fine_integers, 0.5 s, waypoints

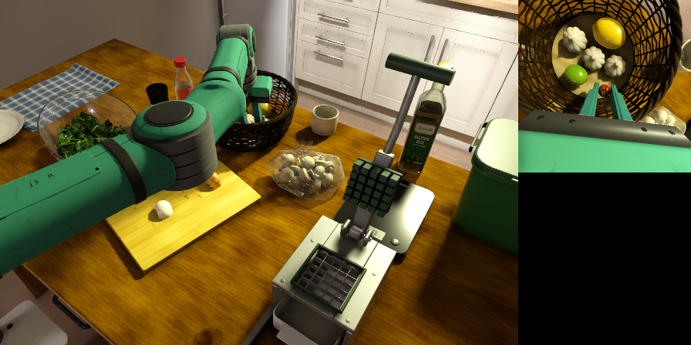R 3 826 57, -3 21 -98, 92 40 6, 26. Camera 514 151 695, -43 59 -69, 82 58 -1
310,82624,5679,-16347,-25082,-2408,2636

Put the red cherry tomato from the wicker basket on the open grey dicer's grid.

3489,77320,19640,-16958,-22387,-4048,2412
